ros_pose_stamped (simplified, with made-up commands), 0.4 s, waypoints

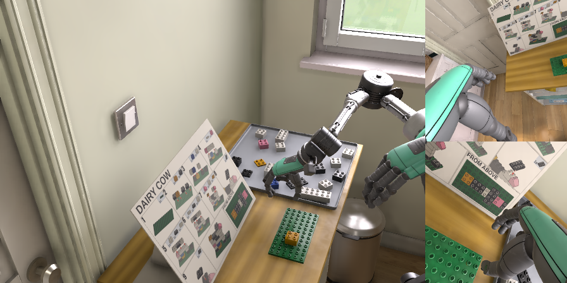R 504 -254 64, -1 1 -100, 91 -42 -1, 57, tips 15 11 124, 24 82 125, 6 82 125, -10 41 63, -21 39 59. L 349 95 347, 0 0 -100, -100 0 0, 96, tips 15 12 123, 21 -106 124, 4 -106 125, -13 -107 122, -28 -104 102. Base. Camera 691 751 909, 1 -84 -54, -100 2 -5
right_pose: {position: {x: 0.5043, y: -0.2535, z: 0.0644}, orientation: {x: -0.841, y: -0.540, z: 0.000, w: 0.004}}
right_gripper: {position: 0.0565}
right_thumb: {thumb_x: 0.0147, thumb_y: 0.0107, thumb_z: 0.1242}
right_index: {index_x: 0.0239, index_y: 0.0825, index_z: 0.1251}
right_middle: {middle_x: 0.0065, middle_y: 0.0819, middle_z: 0.1247}
right_ring: {ring_x: -0.0097, ring_y: 0.0407, ring_z: 0.0630}
right_little: {little_x: -0.0213, little_y: 0.0389, little_z: 0.0585}
left_pose: {position: {x: 0.3486, y: 0.0950, z: 0.3470}, orientation: {x: 0.707, y: -0.707, z: 0.000, w: 0.001}}
left_gripper: {position: 0.0960}
left_thumb: {thumb_x: 0.0151, thumb_y: 0.0120, thumb_z: 0.1231}
left_index: {index_x: 0.0211, index_y: -0.1057, index_z: 0.1242}
left_middle: {middle_x: 0.0040, middle_y: -0.1063, middle_z: 0.1253}
left_ring: {ring_x: -0.0125, ring_y: -0.1069, ring_z: 0.1216}
left_little: {little_x: -0.0281, little_y: -0.1044, little_z: 0.1022}
base: {forward: 0.0000, left: 0.0000, turn_left: 0.000}

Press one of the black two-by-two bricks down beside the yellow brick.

right_pose: {position: {x: 0.5537, y: -0.3953, z: 0.0658}, orientation: {x: -0.842, y: -0.539, z: 0.001, w: 0.003}}
right_gripper: {position: 0.0568}
right_thumb: {thumb_x: 0.0148, thumb_y: 0.0107, thumb_z: 0.1242}
right_index: {index_x: 0.0239, index_y: 0.0827, index_z: 0.1251}
right_middle: {middle_x: 0.0064, middle_y: 0.0820, middle_z: 0.1247}
right_ring: {ring_x: -0.0097, ring_y: 0.0407, ring_z: 0.0656}
right_little: {little_x: -0.0208, little_y: 0.0388, little_z: 0.0591}
left_pose: {position: {x: 0.3486, y: 0.0950, z: 0.3466}, orientation: {x: 0.707, y: -0.707, z: 0.000, w: 0.000}}
